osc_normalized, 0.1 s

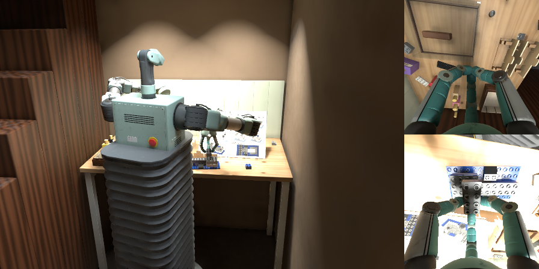R 443 -127 97, 0 0 -100, 13 99 0, 31, tips 0 -25 146, 22 13 147, -18 10 145. L 530 203 169, 1 0 -100, -63 -77 0, 0, tips 0 8 146, 8 -3 147, -6 -4 147. Base. Camera -1145 -713 810, 87 34 -34, 36 -93 -1

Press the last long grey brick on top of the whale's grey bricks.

[0.000, -0.005, -0.004, 0.000, 0.000, 0.000, 0.77, 0.000, -0.008, 0.004, 0.009, 0.008, 0.001, -0.004, 0.012, 0.002, 0.000, 0.000, 0.000, 0.000, 0.000, 0.000, 1.00, 0.000, 0.000, 0.000, 0.000, 0.000, 0.000, 0.000, 0.000, 0.000, 0.000, 0.000, 0.000]
